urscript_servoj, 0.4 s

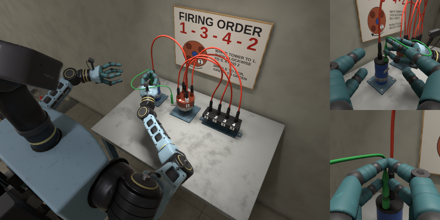R joints 41 -1 -67 71 99 32 24, 604 163 187, 82 51 24, 53 -85 0, 0, tips 18 -1 131, 19 8 132, -19 11 130, -19 -10 129. L joints -7 41 17 108 116 -52 25, 517 282 216, 67 -74 -5, -75 -67 0, 60, tips 19 38 131, 19 -38 131, -19 -38 131, -19 38 131. Torso joints 729. Base. Camera -7 -402 799, 54 44 -72, 57 -82 -7
servoj([0.7134, -0.0093, -1.1669, 1.2348, 1.7311, 0.5533, 0.4205]) # right
rq_move(255) # right
set_thumb([0.018, -0.001, 0.131]) # right
set_index([0.019, 0.008, 0.132]) # right
set_middle([-0.019, 0.011, 0.130]) # right
set_ring([-0.019, -0.010, 0.129]) # right
servoj([-0.1209, 0.7191, 0.2998, 1.8842, 2.0169, -0.9107, 0.4383]) # left
rq_move(119) # left
set_thumb([0.019, 0.038, 0.131]) # left
set_index([0.019, -0.038, 0.131]) # left
set_middle([-0.019, -0.038, 0.131]) # left
set_ring([-0.019, 0.038, 0.131]) # left
set_torso([0.729])
set_base([0.000, 0.000, 0.0000])

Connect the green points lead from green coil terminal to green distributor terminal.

servoj([0.7060, -0.0212, -1.1619, 1.2026, 1.7594, 0.5309, 0.3965]) # right
set_thumb([0.018, 0.023, 0.114]) # right
set_index([0.019, -0.029, 0.105]) # right
set_middle([-0.019, -0.020, 0.110]) # right
set_ring([-0.019, 0.020, 0.110]) # right
servoj([-0.1109, 0.7203, 0.2931, 1.8723, 2.0180, -0.9131, 0.4365]) # left
set_thumb([0.019, 0.037, 0.131]) # left
set_ring([-0.019, 0.038, 0.132]) # left
set_base([0.000, 0.000, 0.0001])
